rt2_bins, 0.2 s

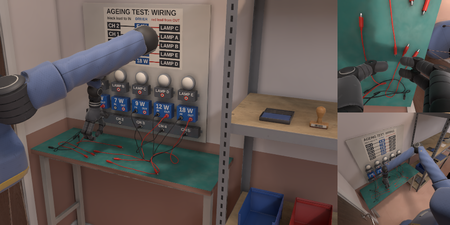R 720 -49 84, 0 9 -100, -100 1 0, 24, tips 0 -24 159, 15 22 160, -15 23 160. Base. Camera -707 -1166 817, 86 41 -32, 43 -90 0

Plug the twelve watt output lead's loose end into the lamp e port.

0 127 124 121 126 130 131 222 128 129 128 128 126 128 128 126 128 128 128 128
